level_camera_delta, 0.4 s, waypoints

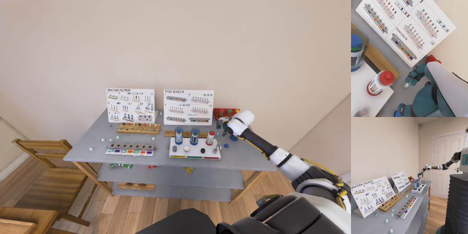R 296 563 526, 2 100 0, -17 0 99, 47, tips 15 15 125, 24 77 125, 6 78 126, -10 41 64, -22 40 57. Base. Head -22 40. Camera 723, 0 64 76, 100 0 0

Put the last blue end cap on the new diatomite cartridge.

R571587498499467502499t500500500i500501500m500500500r500499502l501500502 B500500500 E500500
